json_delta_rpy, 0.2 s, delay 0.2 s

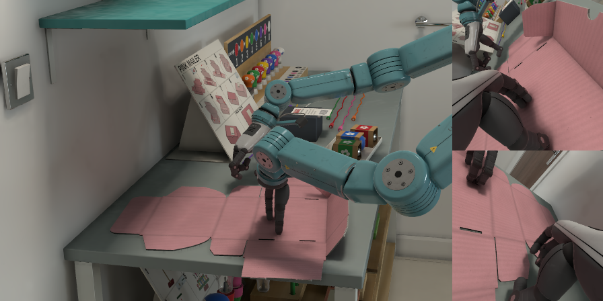R 638 -169 25, 6 9 -99, 57 81 11, 29, tips 16 16 107, 16 77 108, 6 43 74. L 536 59 17, 1 0 -100, -25 97 -1, 59, tips 15 -10 124, 22 -84 125, 4 -83 125. Base. Camera 331 1531 653, 20 -93 -30, -98 -20 -3

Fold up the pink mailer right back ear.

{"right": {"position": {"x": -0.2, "y": 6.6, "z": -5.1}, "rotation": {"roll": -0.2, "pitch": -0.2, "yaw": -0.3}}, "left": {"grip": 0.46, "middle": {"middle_x": -0.1, "middle_y": -1.2, "middle_z": 0.4}}}
